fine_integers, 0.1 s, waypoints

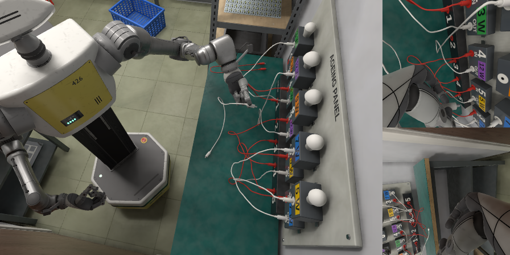R 265 -158 868, 14 94 31, 70 13 -70, 10, tips 17 32 122, 18 70 123, 7 47 80, -11 43 71. L 502 453 1126, 89 -45 -7, -6 -27 96, 0, tips 18 -38 122, 19 -61 123, 7 -49 68, -11 -47 60. Base. Camera 693 -6 1868, -34 29 -90, 69 72 -2
26500,-15793,86777,-12316,-3779,-7692,1035,1659,3185,12222,1795,6986,12319,682,4694,7987,-1055,4336,7124,50163,45250,112568,15958,7094,10374,36,1770,-3834,12176,1903,-6078,12329,722,-4902,6791,-1098,-4677,6033,0,0,0

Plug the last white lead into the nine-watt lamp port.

26469,-15794,86785,-12349,-3762,-7712,1031,1678,3200,12224,1791,6955,12310,716,4720,7976,-1060,4393,7120,51010,46077,113507,15565,7971,10361,14,1867,-5025,11787,2124,-4888,11738,721,-4814,6785,-1097,-4685,6035,-25,-31,-6
